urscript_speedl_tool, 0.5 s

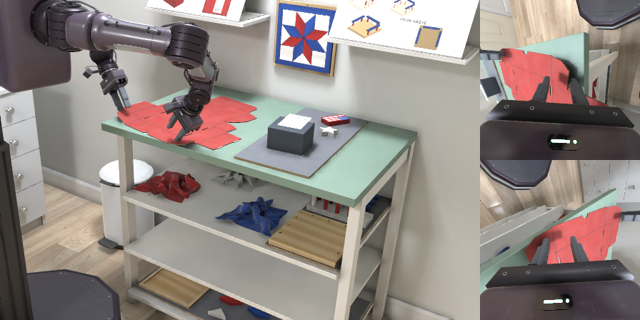R -182 692 1680, -42 80 42, -56 -60 58, 40. L -381 690 1884, 43 79 -44, -56 61 56, 40. Base. Camera 730, 2 42 91, 100 -4 0

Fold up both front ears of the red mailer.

speedl(in_tool([-0.023, -0.059, -0.031, 0.86, 0.03, -0.09]), a=5) # right
rq_move(162) # right
speedl(in_tool([0.007, 0.007, 0.013, -0.73, -0.04, -0.07]), a=5) # left
rq_move(163) # left
set_base([0.000, 0.000, 0.000])
